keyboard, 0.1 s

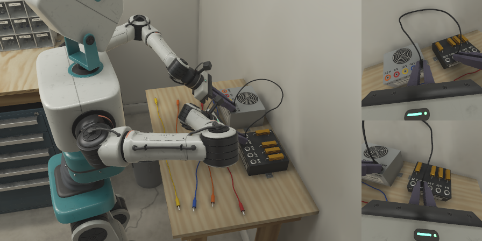R 208 881 930, 73 64 25, 32 0 -95, 11. L 182 847 1076, 77 64 -3, -5 2 -100, 11. Base. Camera 954, -1 65 76, 100 1 0

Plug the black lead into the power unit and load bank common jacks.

R> z15 L> z15
